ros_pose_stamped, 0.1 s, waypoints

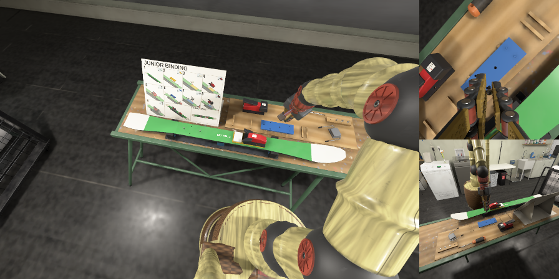R 569 -88 158, 31 -6 -95, -70 -68 -19, 8. Base. Camera 38 200 873, 46 6 -89, 14 -99 0
pose: {position: {x: 0.5690, y: -0.0881, z: 0.1583}, orientation: {x: -0.904, y: 0.396, z: -0.158, w: 0.035}}
gripper: {position: 0.0075}
base: {forward: 0.0000, left: 0.0000, turn_left: 0.000}

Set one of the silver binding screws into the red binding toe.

pose: {position: {x: 0.5332, y: -0.0011, z: 0.1520}, orientation: {x: -0.938, y: 0.340, z: 0.063, w: -0.017}}
gripper: {position: 0.0005}
base: {forward: -0.0005, left: 0.0002, turn_left: 0.000}
